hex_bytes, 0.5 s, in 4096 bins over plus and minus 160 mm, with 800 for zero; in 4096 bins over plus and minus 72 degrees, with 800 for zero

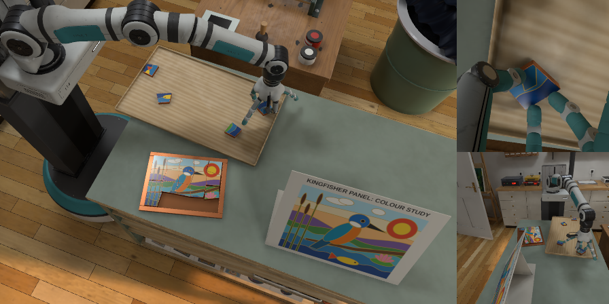R 184 1081 718, -1 100 1, -49 -1 87, 38, tips 0 -26 147, 112 -36 129, 15 23 149, -15 24 149, -112 -36 129. Base. Camera 1113, 4 90 43, 100 -4 0

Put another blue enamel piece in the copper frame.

A2C73F6B480C7FFA31D95800800800800800800800800800800800800800800800800800800
